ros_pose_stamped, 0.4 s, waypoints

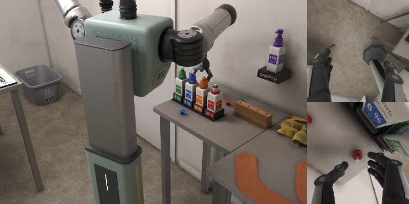R 611 -53 927, 0 0 -100, -51 86 0, 48, tips 0 -33 145, 23 32 147, 0 33 146, -23 32 146. L 441 428 1156, 0 0 -100, 0 -100 0, 126, tips 0 76 145, 23 -74 147, 0 -74 147, -23 -74 147. Base. Camera -917 -717 1720, 74 47 -48, 53 -85 -3
right_pose: {position: {x: 0.6106, y: -0.0531, z: 0.9269}, orientation: {x: -0.266, y: 0.964, z: 0.001, w: 0.001}}
right_gripper: {position: 0.0483}
right_thumb: {thumb_x: 0.0000, thumb_y: -0.0334, thumb_z: 0.1448}
right_index: {index_x: 0.0230, index_y: 0.0323, index_z: 0.1467}
right_middle: {middle_x: 0.0000, middle_y: 0.0326, middle_z: 0.1464}
right_ring: {ring_x: -0.0230, ring_y: 0.0324, ring_z: 0.1462}
left_pose: {position: {x: 0.4414, y: 0.4280, z: 1.1563}, orientation: {x: 1.000, y: 0.000, z: -0.001, w: 0.001}}
left_gripper: {position: 0.1261}
left_thumb: {thumb_x: 0.0000, thumb_y: 0.0757, thumb_z: 0.1449}
left_index: {index_x: 0.0230, index_y: -0.0741, index_z: 0.1465}
left_middle: {middle_x: 0.0000, middle_y: -0.0741, middle_z: 0.1465}
left_ring: {ring_x: -0.0230, ring_y: -0.0741, ring_z: 0.1465}
base: {forward: 0.0000, left: 0.0000, turn_left: 0.000}

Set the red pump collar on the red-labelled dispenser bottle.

right_pose: {position: {x: 0.6105, y: -0.0541, z: 0.8898}, orientation: {x: -0.266, y: 0.964, z: 0.001, w: 0.000}}
right_gripper: {position: 0.0482}
right_thumb: {thumb_x: 0.0000, thumb_y: -0.0332, thumb_z: 0.1449}
right_index: {index_x: 0.0230, index_y: 0.0311, index_z: 0.1466}
right_middle: {middle_x: 0.0000, middle_y: 0.0322, middle_z: 0.1463}
right_ring: {ring_x: -0.0230, ring_y: 0.0317, ring_z: 0.1462}
left_pose: {position: {x: 0.4420, y: 0.4278, z: 1.1572}, orientation: {x: 1.000, y: 0.000, z: 0.000, w: 0.000}}
base: {forward: 0.0001, left: 0.0000, turn_left: 0.000}
